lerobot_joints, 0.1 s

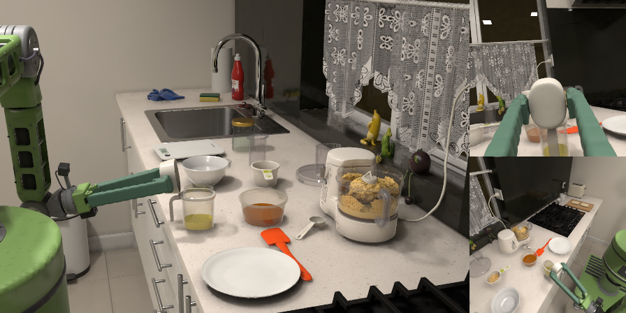R joints 11 77 100 -87 104 -3, 456 -394 126, -25 -94 23, -97 26 0, 63. Torso joints 95. Camera -768 -214 580, 91 -26 -31, -28 -96 0
{"j1.pos": 11.5, "j2.pos": 77.2, "j3.pos": 99.6, "j4.pos": -87.2, "j5.pos": 103.7, "j6.pos": -3.0, "grip.pos": 45, "t1.pos": 95.1}

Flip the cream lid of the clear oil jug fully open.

{"j1.pos": 11.8, "j2.pos": 80.0, "j3.pos": 97.8, "j4.pos": -88.0, "j5.pos": 106.9, "j6.pos": -2.3, "grip.pos": 63, "t1.pos": 95.1}
